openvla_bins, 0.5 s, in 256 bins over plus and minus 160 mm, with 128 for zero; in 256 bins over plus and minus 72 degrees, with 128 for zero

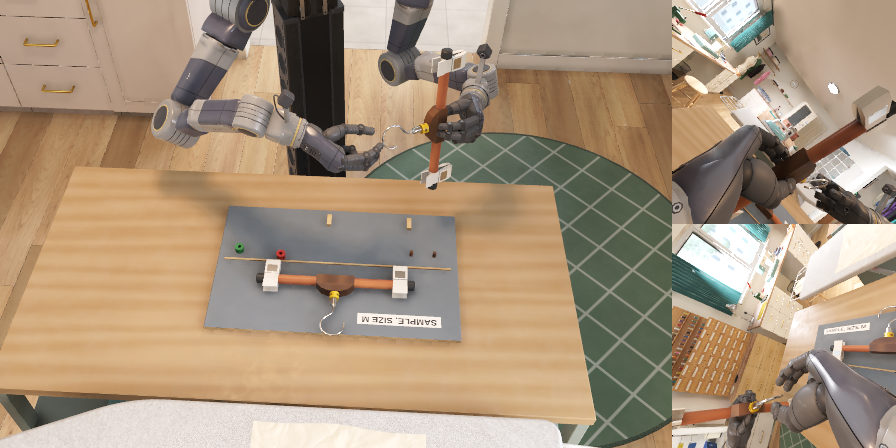R 71 -164 1436, 90 -26 34, 35 90 -24, 22, tips 15 29 124, 23 66 126, 6 66 125, -10 40 66, -22 39 60. L 212 -202 1494, -87 31 -39, -50 -58 64, 16, tips 13 -30 124, 23 -61 125, 6 -61 125, -10 -43 55, -22 -42 50. Base. Camera 1266, 0 -65 -76

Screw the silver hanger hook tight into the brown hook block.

127 127 129 68 145 106 57 128 128 128 128 128 128 128 128 128 128 128 128 128 128 128 127 126 129 201 107 155 4 128 128 128 128 128 128 128 128 128 128 128 128 128 128 128 128 128 128
